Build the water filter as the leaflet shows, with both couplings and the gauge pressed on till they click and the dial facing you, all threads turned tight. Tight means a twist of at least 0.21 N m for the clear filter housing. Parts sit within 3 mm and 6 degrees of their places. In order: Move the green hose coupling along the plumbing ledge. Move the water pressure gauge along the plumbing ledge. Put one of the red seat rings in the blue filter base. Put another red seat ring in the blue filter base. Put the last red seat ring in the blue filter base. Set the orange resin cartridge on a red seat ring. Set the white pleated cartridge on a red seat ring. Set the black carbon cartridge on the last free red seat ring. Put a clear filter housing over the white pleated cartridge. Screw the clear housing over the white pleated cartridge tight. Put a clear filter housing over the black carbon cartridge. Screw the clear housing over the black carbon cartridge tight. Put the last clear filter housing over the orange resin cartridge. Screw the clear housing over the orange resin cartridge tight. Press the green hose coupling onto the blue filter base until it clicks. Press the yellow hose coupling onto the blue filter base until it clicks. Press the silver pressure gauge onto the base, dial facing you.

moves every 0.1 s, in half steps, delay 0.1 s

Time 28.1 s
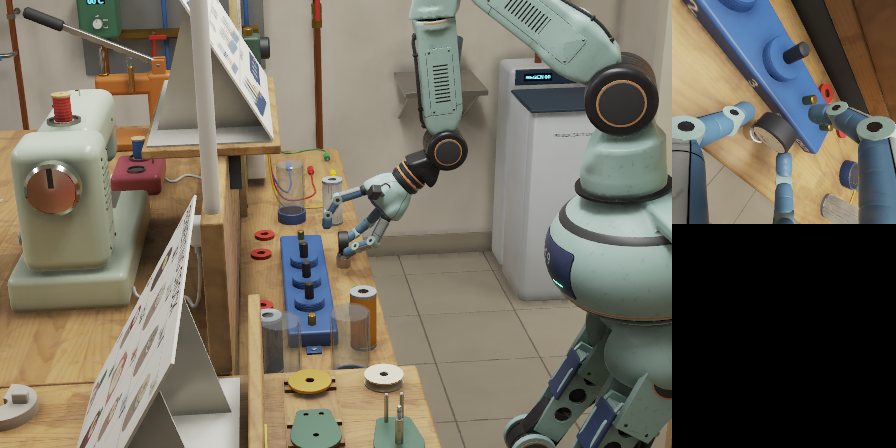C522 R500681679426567496465466587060t500462647i532518646m467519646e546552678

hold
hold
R514488500
R529474501
R532470501
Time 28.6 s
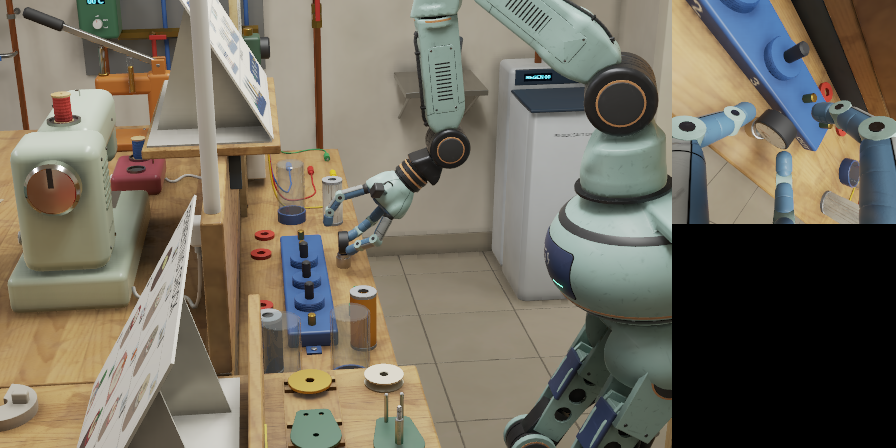C522 R504677679426567496465466587060t500462647i533519646m467519646e548549678

R527474504
R518480517499502498500
R511482533
R505482549
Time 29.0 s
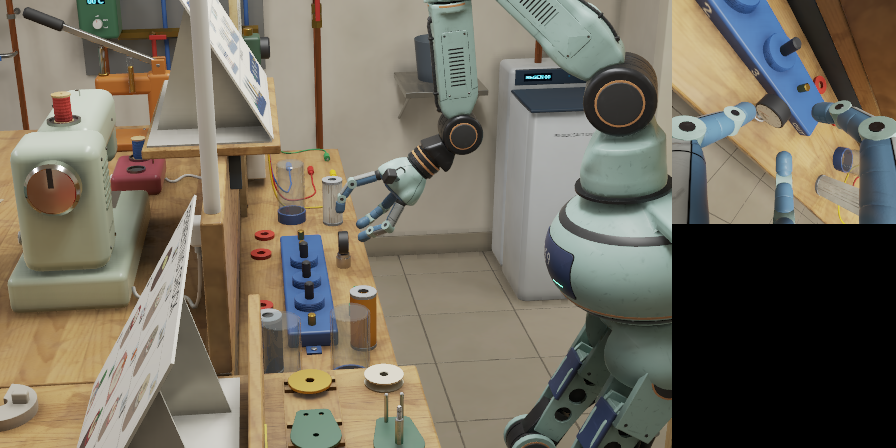C522 R508673684427568497465467588060t500462647i533519646m467519646e554544681

R500482559
R493484552
R489488538503498501500
R491494520
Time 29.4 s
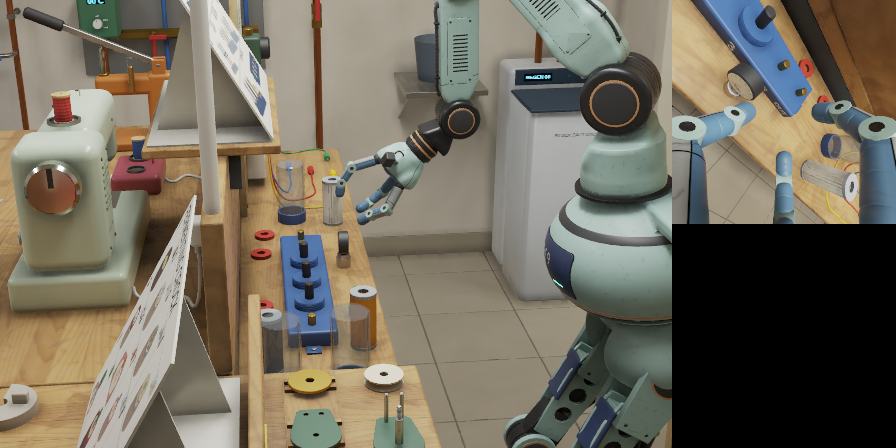C522 R506670693426568497465466587060t500462647i533519646m467519646e559541687

R494498506500500500500
hold
hold
Rt500501500
Rt500510502i496499502m503498502
